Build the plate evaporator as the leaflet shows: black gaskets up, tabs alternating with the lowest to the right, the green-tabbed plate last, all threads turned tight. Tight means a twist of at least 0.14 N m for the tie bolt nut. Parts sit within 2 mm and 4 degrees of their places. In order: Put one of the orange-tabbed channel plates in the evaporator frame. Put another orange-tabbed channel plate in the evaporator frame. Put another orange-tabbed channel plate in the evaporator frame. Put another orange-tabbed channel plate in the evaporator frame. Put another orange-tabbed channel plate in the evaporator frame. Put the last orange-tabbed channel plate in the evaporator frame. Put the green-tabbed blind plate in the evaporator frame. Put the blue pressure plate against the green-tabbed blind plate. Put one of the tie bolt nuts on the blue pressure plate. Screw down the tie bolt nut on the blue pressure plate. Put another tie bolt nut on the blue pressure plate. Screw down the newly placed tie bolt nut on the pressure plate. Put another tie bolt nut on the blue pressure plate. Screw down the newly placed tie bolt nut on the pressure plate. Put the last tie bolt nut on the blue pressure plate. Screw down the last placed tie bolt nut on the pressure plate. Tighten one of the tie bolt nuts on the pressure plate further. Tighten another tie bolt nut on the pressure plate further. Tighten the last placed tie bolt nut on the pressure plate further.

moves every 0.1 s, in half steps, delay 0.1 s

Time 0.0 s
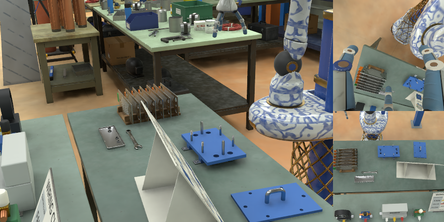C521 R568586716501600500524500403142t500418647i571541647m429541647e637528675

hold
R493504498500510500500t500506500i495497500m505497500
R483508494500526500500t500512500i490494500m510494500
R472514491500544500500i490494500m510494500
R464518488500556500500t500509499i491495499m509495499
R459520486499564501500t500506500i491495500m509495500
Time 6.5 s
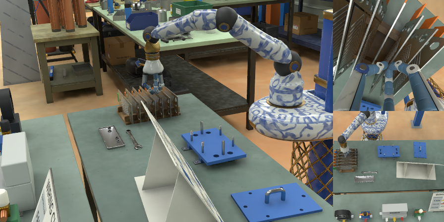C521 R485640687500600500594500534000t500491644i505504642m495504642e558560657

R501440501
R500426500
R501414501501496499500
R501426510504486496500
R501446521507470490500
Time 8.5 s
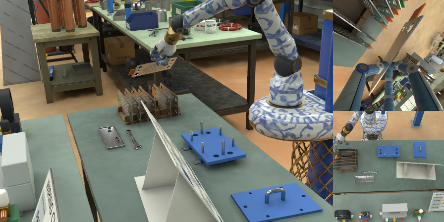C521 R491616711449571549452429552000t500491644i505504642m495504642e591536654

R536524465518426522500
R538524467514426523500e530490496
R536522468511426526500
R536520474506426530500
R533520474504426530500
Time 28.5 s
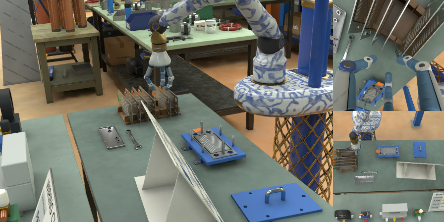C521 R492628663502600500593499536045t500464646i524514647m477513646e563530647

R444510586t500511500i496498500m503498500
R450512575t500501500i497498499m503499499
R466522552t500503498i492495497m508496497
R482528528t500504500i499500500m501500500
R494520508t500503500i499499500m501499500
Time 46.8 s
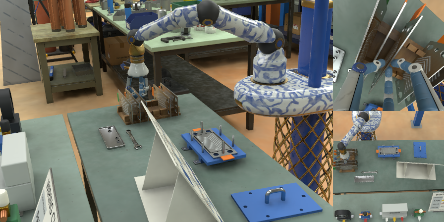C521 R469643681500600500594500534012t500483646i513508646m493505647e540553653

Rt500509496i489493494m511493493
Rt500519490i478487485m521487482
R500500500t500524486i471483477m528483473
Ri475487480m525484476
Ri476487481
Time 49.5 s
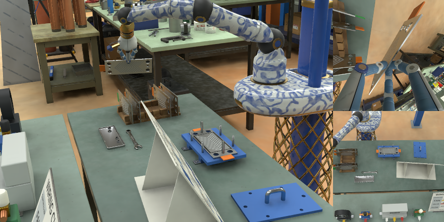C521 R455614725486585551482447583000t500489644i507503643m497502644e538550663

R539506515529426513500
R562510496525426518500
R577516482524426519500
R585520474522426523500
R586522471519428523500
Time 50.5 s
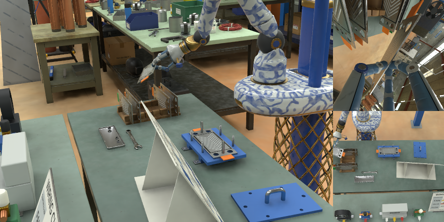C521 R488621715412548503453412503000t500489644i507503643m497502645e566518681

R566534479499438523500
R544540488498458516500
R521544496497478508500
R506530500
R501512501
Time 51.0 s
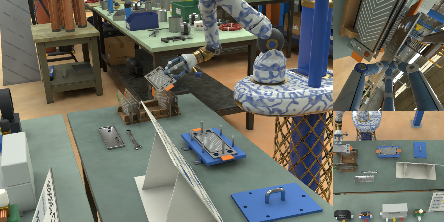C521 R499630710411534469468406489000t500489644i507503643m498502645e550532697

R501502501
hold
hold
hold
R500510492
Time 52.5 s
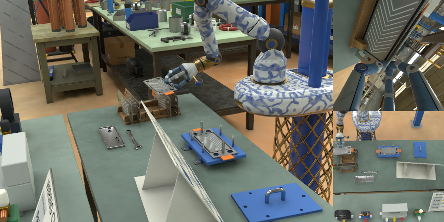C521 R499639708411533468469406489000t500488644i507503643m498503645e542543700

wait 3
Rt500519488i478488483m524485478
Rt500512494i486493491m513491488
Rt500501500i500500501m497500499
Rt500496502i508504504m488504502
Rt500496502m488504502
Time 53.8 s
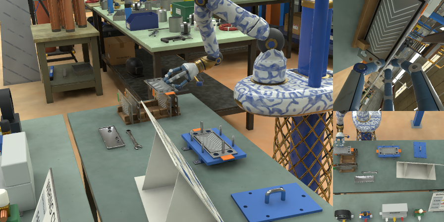C521 R502639709411534468468406489018t500483647i515508647m485508647e542543701

R521480508503500497500t500496499i503502500m497502500
R511462503503500492500t500491499i508505500m493505500
R497452494506500480500t500486500i512508500m488508500
R479466484514500459500t500484500i515509500m485509500
R468482475520500440500t500483500i516510500m483510500
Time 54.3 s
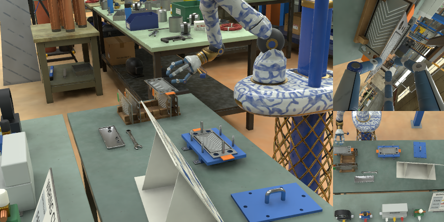C521 R503632708418549470454413483043t500470647i525515647m475514647e555527692

R461490471523500428500t500482500i517510500m483510500e594428416
R458490474527502427500t500482500i517510500m483510500e562460429
R454490478527502433500t500482500i517509500m483510500e513496424
R452490479525502440500t500482500i517509500m483510500e467534402
R454496475526500437500t500482500i517509500m483509500e436566390
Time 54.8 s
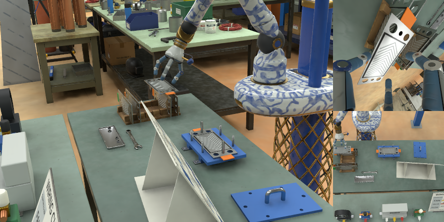C521 R495631702463591485414460469099t500442647i550528647m450529647e565520671

R460500472526500437500t500481500i516510500m484509500
R472510480521502450500i513508499m487507499
R485518487514502465500t500492499
R494514494506500483500t500496499
Rt500498500m499501500
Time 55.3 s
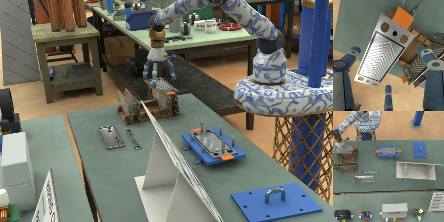C521 R489633699500600500406500467139t500423646i567539647m433538646e551537656

Rt500499500
hold
R500502500
R503512494
R506524492500498500500
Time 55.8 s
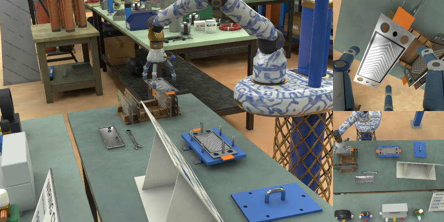C521 R490634698500600500406500466140t500422646i567539647m432539647e550537656

R504528493
R503526497
R501526499
R501524499
R500516500
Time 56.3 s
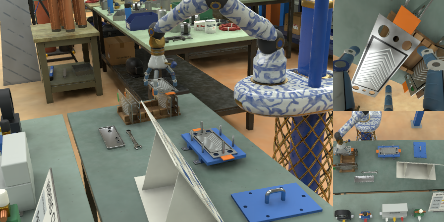C521 R490641697500600500406500465140t500422646i567539647m432539647e549540655

hold
R500500500
Rt500503500i498499500m502499500
Rt500508500i493496500m507496500
Rt500512500i490494500m510494500
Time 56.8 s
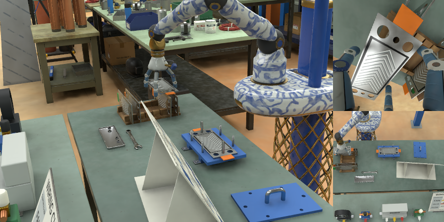C521 R490642697500600500406500465137t500424647i566538647m434538647e548540655

Rt500510500i490494500m510494500
Rt500507500i490494500m510494500
Rt500496501i499499501m501499501
Rt500500502i496497502m504497502
Ri496497501m504497501
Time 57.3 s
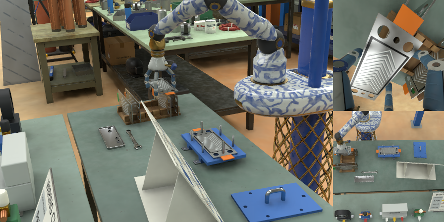C521 R490642697500600500406500465118t500429647i556533647m444533647e548540655

Rt500507500i492495500m508495500
Rt500507500
Rt500508500i494495500m506495500
hold
hold
R500488500
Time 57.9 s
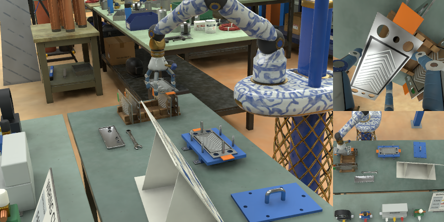C521 R490642697500600500406500465110t500430647i550531647m449532647e548540655

R501474499
R504462493500494500500
R509458483500486500500
R519472459501464499500
R530492436501442499500
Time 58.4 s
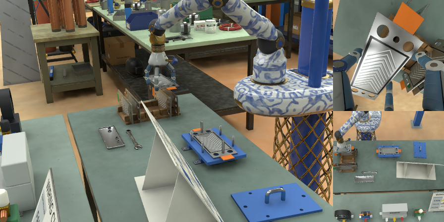C521 R492635695499600500409499458109t500430647i550531647m449532647e554535654

R537502420501432499500
R540502417501428499500e548464490
R539502419501428499500
R539504419500430500500
R539504419499430499500
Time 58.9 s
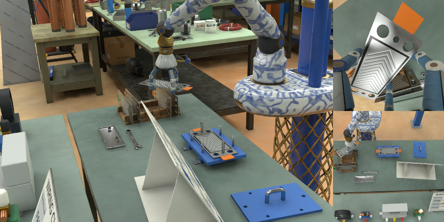C521 R501635676499600501446500416109t500430647i549531647m449532647e564527651

R539502419500430497500
R540502420501430499500e539488482
R540504417500428500500e539490480
R540504417500430500500e537494475
R539502419500430500500e534496478
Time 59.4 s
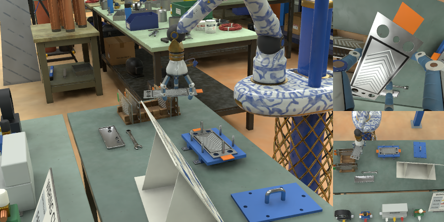C521 R512636653500600500515500401109t500430647i549531647m449532647e577523646

R540502417501428499500e536498474
R539502419500430500500e533500477
R540504417500430500500e533502474
R540504420500430500500e532504478
R540504420500430500500e532506475
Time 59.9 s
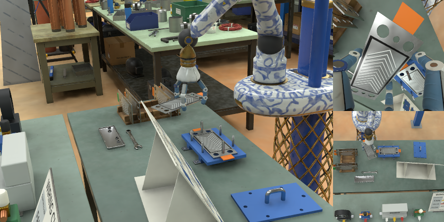C521 R522637634500600500568500427109t500430647i549531647m449532647e584523641

R539502419500430500500e529506478
R540502417500428500500e529508475
R539502419500428500500e526508478
R540504420500430500500e525510477
R539504422499432501500e525512477
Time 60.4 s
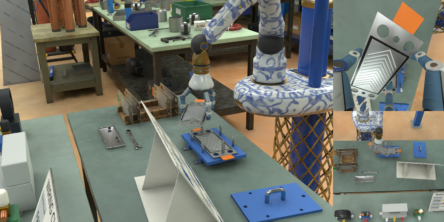C521 R532638612500600501599500484109t500430647i549531647m449532647e592525634

R533508433499442501500
R527516450500456500500e510516479
R513524471499474499500e508520476
R506528486497488500500
R502518496
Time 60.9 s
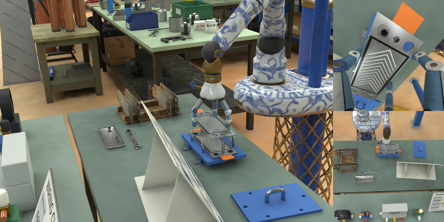C521 R540643597500600500595499531109t500430647i549531647m449532647e596530627

R500506503500500500500
Rm503494500
hold
R500500500
R501504499
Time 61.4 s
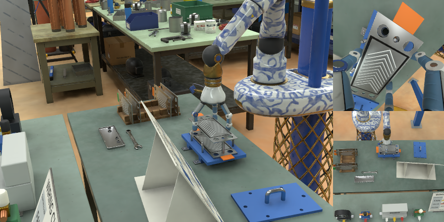C521 R540645597500600500595500532109t500430646i549531647m450532647e596531626

R501508499497500497500
R499510499
R499510499497502497500
R500510500
R501510501
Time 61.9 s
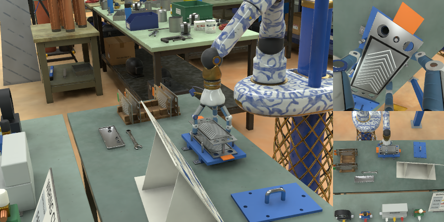C521 R540647596502600499595498531109t500430646i549531647m450532647e594532626

R501510501
R500512500
R500510500
R500510500
R501510501
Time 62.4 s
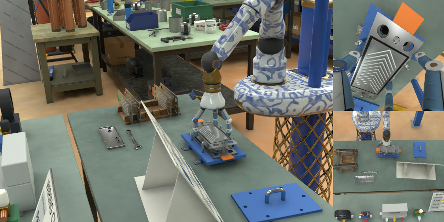C521 R540650596503600498595498531109t500430646i549531647m450532647e593533624

R499510501
R499510501
R500512500
R501512501
R501510501
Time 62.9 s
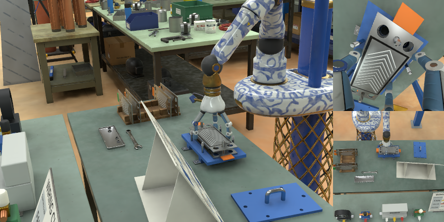C521 R540653596503600498595498531109t500430646i549531647m450532647e592534623

R500510500
hold
R500502500
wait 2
Rt500507501m503496500
Rt500503500i499498500m501498500
Rt500499500i501500500m499500500
Rt500499500i501501500m499500500
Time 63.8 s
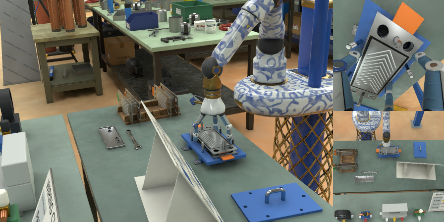C521 R540655596502600499595498531110t500429646i549531647m449532647e591536622

Rt500498500i502501500m498501500
Rt500498500i502501500m498501500
Rt500496500i504502500m496502500
Rt500497500i510504500m492503500
Rt500501501m492503500
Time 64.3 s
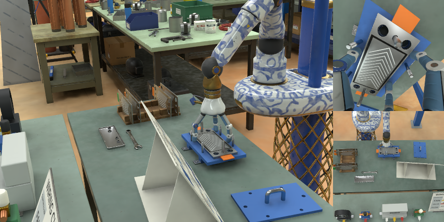C521 R540655596502600498595498531120t500424646i554534647m445534647e591536623

Rt500504500i507502499
Rt500504500m497500499
Ri502500499
hold
R500488500i501500500m499500500
R500472500
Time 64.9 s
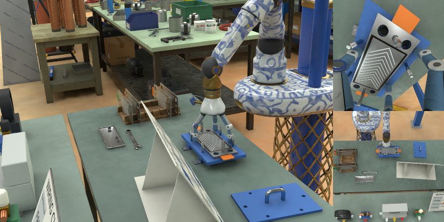C521 R540655596502600498595498531126t500428646i561536646m439535646e592535623

R500454503
R501444501
R500446500
R500454500
R500472500
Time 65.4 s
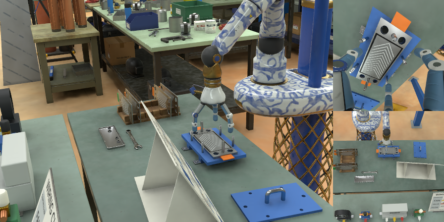C521 R540643597502600498595499531127t500428646i561536647m438536647e596529628

R500488500
hold
hold
R493498518t500505500i497498500m504498500
R484496541t500511500i492495500m508495500
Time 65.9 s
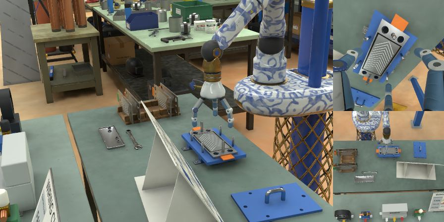C521 R540640597502600498595498531127t500428646i561536647m438536647e596528628

R474494563501498501500t500512500i490494500m511494500
R470492579t500509500i490494500m511494500
R465490591t500505500i489494500m511494500
R462490597t500504500i489494500m511494500
R460490600501500501500t500505500i489494500m510494500
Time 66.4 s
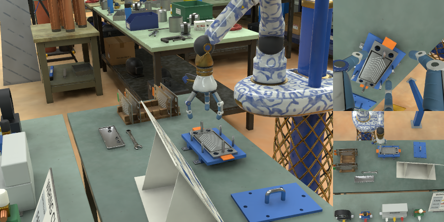C521 R534639613502600498595499532099t500442646i549529647m451528647e592524635

R461488598t500507500i490494500m510494500
R462488600t500508500i490494500m510494500
R461490601503498500500t500509500i490494500m510494500
R460490600t500510500i490494500m510494500
R461490598t500512500i490494500m510494500
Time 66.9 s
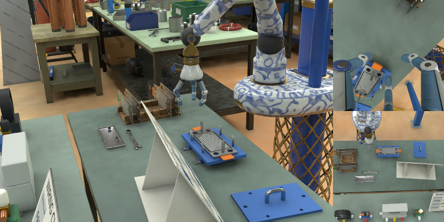C521 R522636642502600499594499533066t500453646i533519647m467519647e582520647

R462490600503500503500t500512500i490494500m510494500
R462490600t500511500i490494500m510494500
R462488600t500511500i496497500m505497500
R460488600t500511500i495497500m505497500
R462490600503498500500t500511500i496498500
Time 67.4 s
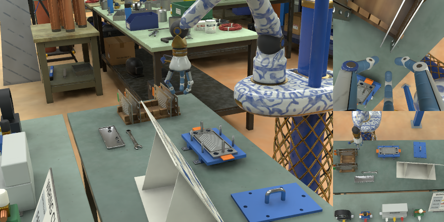C521 R512633668501600499594500533035t500470646i521512647m480512647e573520655

R462490597t500501500i495497499m505497499
R465490591t500503499i491495497m508495497
R470494581501500501500t500503500i499500500m501500500
R480510555t500504499i498499499m502499499
R488522528t500500501i504502502m496502502
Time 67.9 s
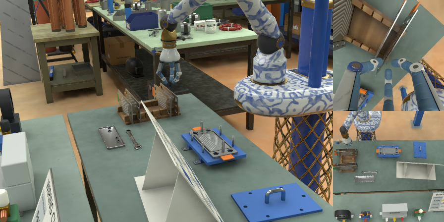C521 R503631689501600499594499534020t500477646i514508645m486508645e565523661

R496518510t500501501
hold
Ri501501500m499501500
hold
R499502499t500503500i497498500m503498500
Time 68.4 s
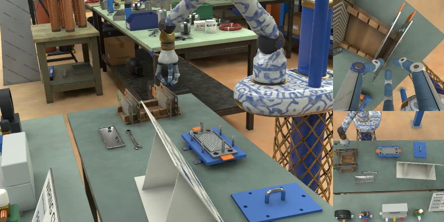C521 R502634693500600500594500534024t500480647i517510647m483510647e561525662

R500514497t500504498i496498498m504498498
R504528496t500510496i488493494m512493494
R503534497t500502499i497498499m503499499
R501532499t500507497i492495496m508495496
R497528500t500497502i505503503m495503503
